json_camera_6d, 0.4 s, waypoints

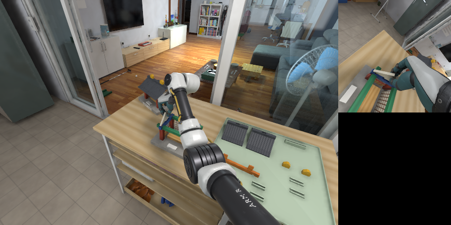R -14 6 776, 4 75 66, -86 -32 41, 3, tips 15 37 124, 24 54 126, 7 55 125, -10 43 56, -22 42 51. Base. Camera 630, 1 -80 -60
{"arm": {"position": [-0.014, 0.006, 0.776], "rotation": [-0.514, 0.579, -0.633, -0.857, -0.317, 0.407], "gripper": 0.003, "thumb": [0.015, 0.037, 0.124], "index": [0.024, 0.054, 0.126], "middle": [0.007, 0.055, 0.125], "ring": [-0.010, 0.043, 0.056], "little": [-0.022, 0.042, 0.051]}, "base": [0.000, 0.000, 0.000]}

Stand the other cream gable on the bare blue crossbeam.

{"arm": {"position": [-0.012, 0.008, 0.778], "rotation": [-0.551, 0.533, -0.642, -0.835, -0.367, 0.411], "gripper": 0.000, "thumb": [0.017, 0.056, 0.118], "index": [0.022, 0.045, 0.123], "middle": [0.006, 0.047, 0.121], "ring": [-0.011, 0.042, 0.056], "little": [-0.021, 0.041, 0.052]}, "base": [0.000, 0.000, 0.000]}
